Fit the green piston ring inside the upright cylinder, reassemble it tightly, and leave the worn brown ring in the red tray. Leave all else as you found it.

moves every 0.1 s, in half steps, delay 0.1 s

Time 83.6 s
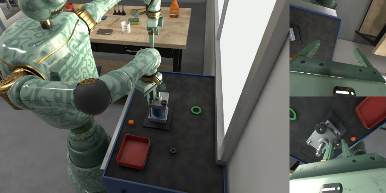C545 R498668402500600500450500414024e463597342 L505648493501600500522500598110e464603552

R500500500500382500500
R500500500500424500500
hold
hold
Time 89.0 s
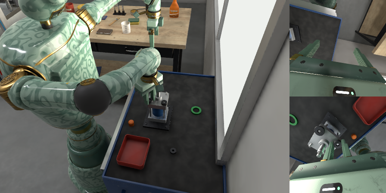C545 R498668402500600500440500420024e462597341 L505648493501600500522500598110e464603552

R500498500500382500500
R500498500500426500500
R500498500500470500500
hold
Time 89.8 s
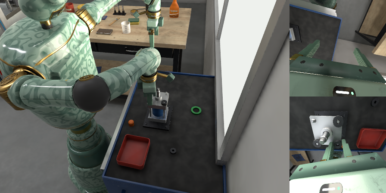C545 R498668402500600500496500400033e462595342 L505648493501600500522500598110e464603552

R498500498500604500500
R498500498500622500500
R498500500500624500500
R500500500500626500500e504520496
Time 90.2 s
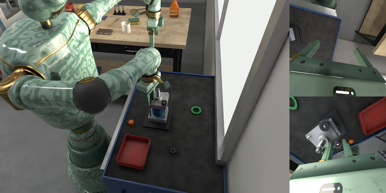C545 R498668402500600500429500429030e463597341 L505648493501600500522500598110e464603552

R500500500500624500500
R498500500500626500500
R498500500500624500500
R498500500500624500500
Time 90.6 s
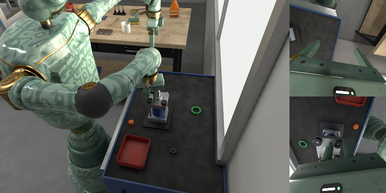C545 R498668402500600500401500511030e463601340 L505648493501600500522500598110e464603552

R500498500500624500500
R500500500498626500500
R500500500498626500500
R498500500500624500500
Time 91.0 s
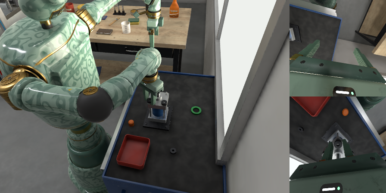C545 R498668402500600500447500585030e463604340 L505648493501600500522500598110e464603552

R498498500500624500500
R498498500500624500500
R500500500498626500500
R500500500498624500500e502528498
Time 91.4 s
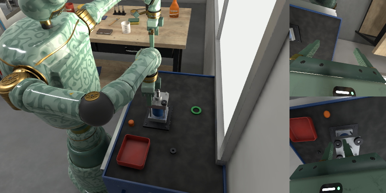C545 R498668402500600500533500594030e464608339 L505648493501600500522500598110e464603552

R500500502500624500500
R498500500500626500500
R498500500500624500500
R500500500498626500500
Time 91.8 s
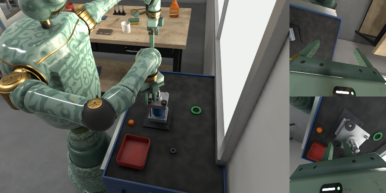C545 R498668402500600500595500533030e464614338 L505648493501600500522500598110e464603552

R500500500498614500484
R498500500500558500500
R498498500500494500500
R500498500500434500500
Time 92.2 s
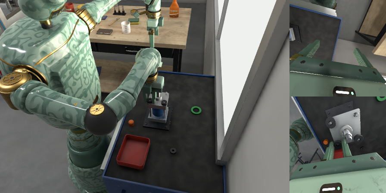C545 R498668402500600500597500474024e464617339 L505648493501600500522500598110e464603552

R500498500500394498500
R500498500500376500500
R500498500500374500500
R500498500500376500500
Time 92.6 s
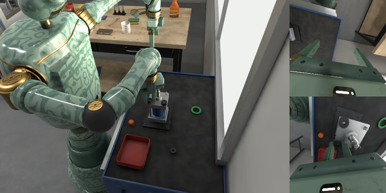C545 R498668402500600500589500546024e464611339 L505648493501600500522500598110e464603552

R500498500500376500500
R500498500502376500500
R500500500500374500500
R500500500500374500500
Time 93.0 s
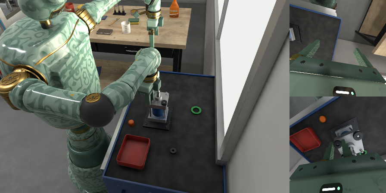C545 R498668402500600500520500598024e464606339 L505648493501600500522500598110e464603552

R500500500502374500500
R500500500502374500500
R500500500500376500500
R500500500500376500500
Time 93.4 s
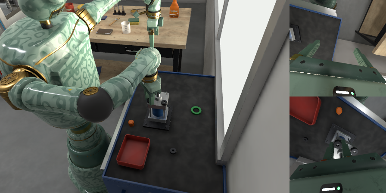C545 R498668402500600500435500576024e463602340 L505648493501600500522500598110e464603552

R500500500502374500500
R500500500502376500500
R500500500500376500500
R500500500500374500500e500496502
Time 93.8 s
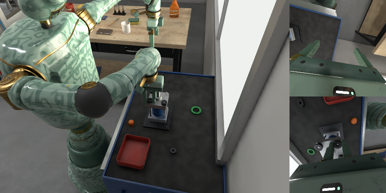C545 R498668402500600500400500497024e463598341 L505648493501600500522500598110e464603552

R500500500500374502500
R500500500500374502500
R500500500500376500500
R500500500500376500500
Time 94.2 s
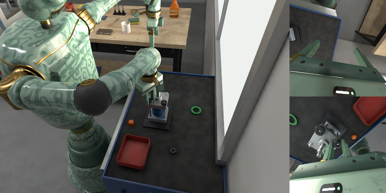C545 R498668402500600500440500420024e463597342 L505648493501600500522500598110e464603552

R498498500500382500500
R498496500500426500500
R500494500500470500500
R500494500
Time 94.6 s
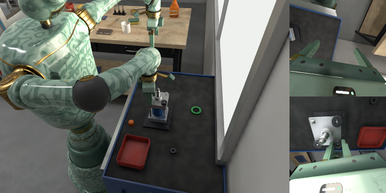C545 R498668402500600500503500400024e462595342 L505648493501600500522500598110e464603552

hold
hold
hold
R498480500500508500500
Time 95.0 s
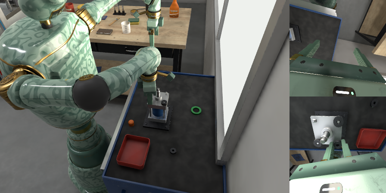C545 R498667402500600500504500400024e462595342 L505648493501600500522500598110e464603552

R498456498500520500500
R500424496500542500500
R500402492500564500500
R505384480500580500500
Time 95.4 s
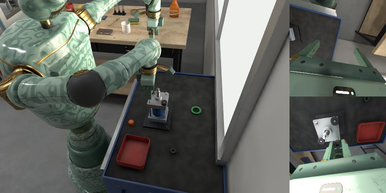C545 R498653402500600500476500403024e459588342 L505648493501600500522500598110e464603552

R508384466500586500500
R511416442500580502500
R516460421500576502500
R523516407500578500500
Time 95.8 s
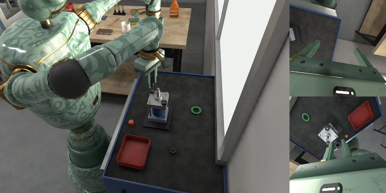C545 R501636391500600501426500433024e453580336 L505648493501600500522500598110e464603552

R523558403498584500500
R521588411498588500500
R516602425498590500500
R513612441498588500500
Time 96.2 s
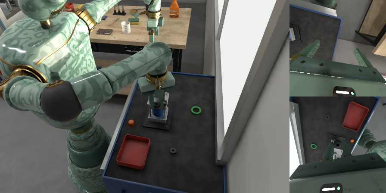C545 R505652372500600500401500490024e451590326 L505648493501600500522500598110e464603552

R510618454500588498500
R508622466500588498500
R505624474500588498500
R503620484498586500500
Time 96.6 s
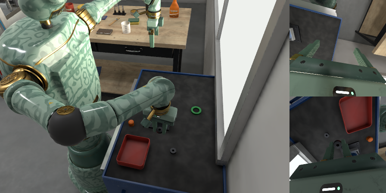C545 R507677364500600500414500551024e452605321 L505648493501600500522500598110e464603552

R500610492500578500500
R500586498500560498500
R500562500500540498500
R500540500500520498500
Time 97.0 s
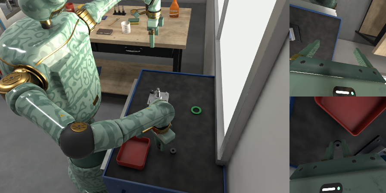C545 R508697363500600500444500583024e453617321 L506648493501600500522500598110e464603552

R500528502500508500500
hold
R498504500
hold
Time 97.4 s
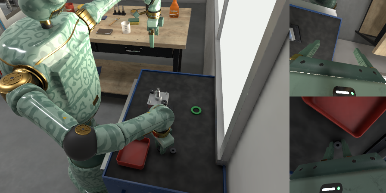C545 R508700363500600500447500585024e454620322 L506648493501600500522500598110e464603552

hold
R500500500
hold
R500502500
hold
hold
R500500500
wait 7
R500500500500500500515
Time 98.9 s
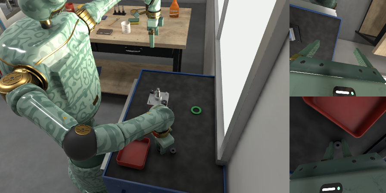C545 R508700363500600500447500585024e454620322 L505648493501600500522500598110e464603552

hold
hold
R498498500
hold
hold
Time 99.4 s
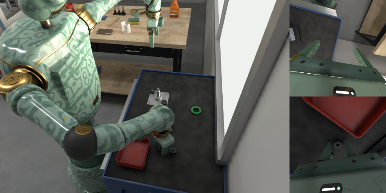C545 R508700363500600500447500585039e454620322 L505648493501600500522500598110e464603552

R500496500
R500480500500506500500
R500456502500518498500
R497424510500548500500
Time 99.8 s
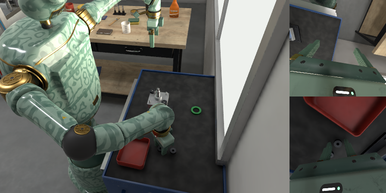C545 R508696363500600500452500588039e453617321 L506649493501600500522500598110e464603552

R497396522500578500500
R494382544498598500500
R491384562498608502490
R490394582500610502500
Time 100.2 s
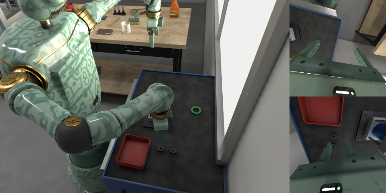C545 R507674371501600500515500599030e454607323 L505648493501600500522500598110e464603552

R489402596500610500500
R486414605500610500500
R486426613500610500500
R486440619500608502500
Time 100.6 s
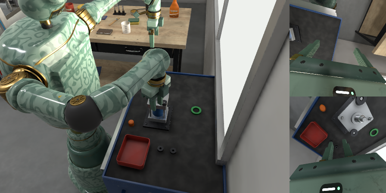C545 R504655392501600500581500559029e460600335 L505648493501600500522500598110e464603552

R486456621500606500500
R486494609500600500500
R489530588502588500500
R493546552502568500500
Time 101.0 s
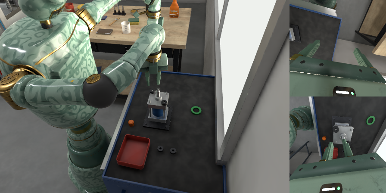C545 R502653415500600500600500492029e467602352 L505649493501600500522500598110e464603552

R497544520502546500500
R498528502500524500500
hold
hold
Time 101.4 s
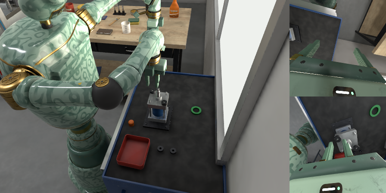C545 R501659418500600500596500470029e468607354 L505648493501600500522500598110e464603552

R500500500
R500502500
R500512500
R500524500
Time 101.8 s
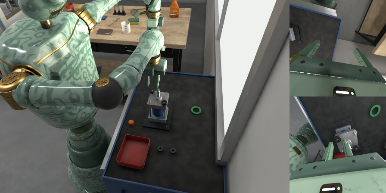C545 R502660418500600500596500471029e469607354 L505648493501600500522500598110e464603552

R498536500
R498538500
R500532500
R500524500
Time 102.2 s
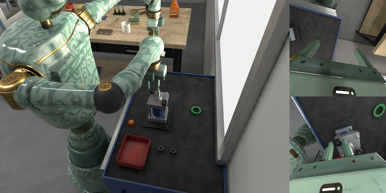C545 R502667418500600500596500471029e469612353 L505649493501600500522500598110e464603552

hold
R498504500
hold
R500498498500500498485
R500498498
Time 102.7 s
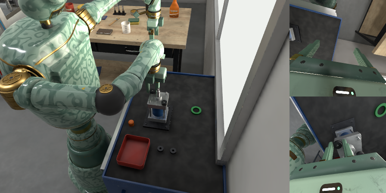C545 R502669418500600500596500471029e469613353 L505648493501600500522500598110e464603552

hold
hold
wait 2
R500498500500484500500
R500498500500464500500
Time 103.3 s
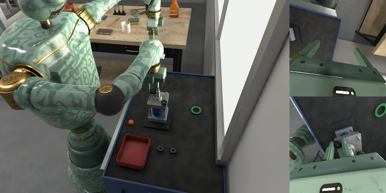C545 R502669418500600500596500472024e469613353 L505648493501600500522500598110e464603552

R500498500500426500500
R500498500500394500500
R500500500500378500500
R500500500500376500500
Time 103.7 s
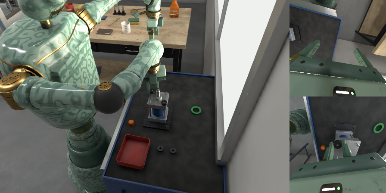C545 R501669418500600500596500529024e469609353 L505648493501600500522500598110e464603552

R500500500500376500500
R500500500500374500500
R500500500500374500500
R500500500500374500500
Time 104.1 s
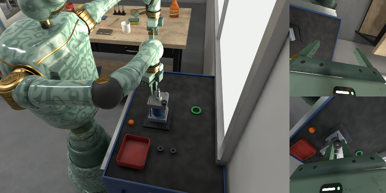C545 R501669418500600500537500593024e468605354 L505648493501600500522500598110e464603552

R502500500500374500500
R502500500500376500500
R502500500500376500500
R500500500500374500500
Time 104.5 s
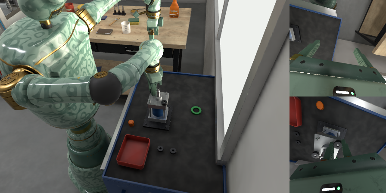C545 R501669418500600500450500587024e468601355 L505648493501600500522500598110e464603552

R500500500500374500500
R500500500500376500500
R500500500500374500500
R500500502500374500500
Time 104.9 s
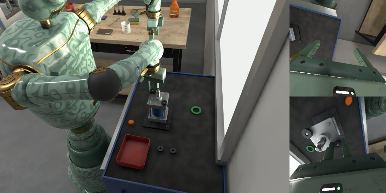C545 R502669417501600500401501515024e467599355 L505648493501600500522500598110e464603552

R500500502500376500500
R500500502500376500500
R500500500500376500500
R500500500500376500500
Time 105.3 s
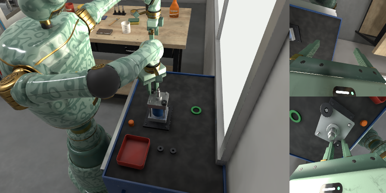C545 R502669418501600500427501432024e467597356 L505648493501600500522500598110e464603552

R498500500500374500500
R498500500500382500500
R498500500500424500500
hold
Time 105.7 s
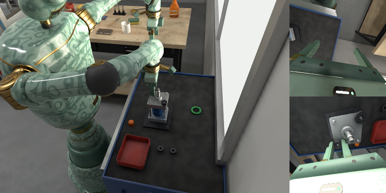C545 R502669418501600500502500400024e467595357 L506649493501600500522500598110e464603552

hold
hold
R498500500500514500510
R498500500500536500505
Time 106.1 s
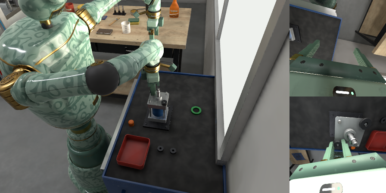C545 R502669418501600500507500400024e467595357 L506649493501600500522500598110e464603552

R500500500500574500500e504514498
R500498500500606500500
R500498500500622500500
R498498500500624500500
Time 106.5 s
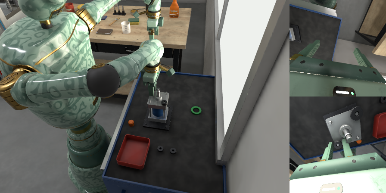C545 R502669418500600500450500413029e467597356 L505648493501600500522500598110e464603552

R498500500500624500500
R500500500500624500500
R500500500500626500500
R500498500500626500500
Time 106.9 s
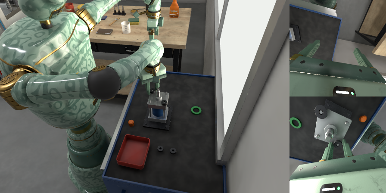C545 R502669418500600500401500484029e468599356 L505648493501600500522500598110e464603552

R498498498500626500500
R498500498500624500500
R498500500498624500500
R500498502498626500500
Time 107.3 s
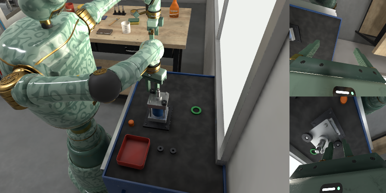C545 R502669417500600500426500567029e468601355 L505648493501600500522500598110e464603552

R500498502500626500500
R500500500500626500500
R498500498500624500500
R498500498498624500500
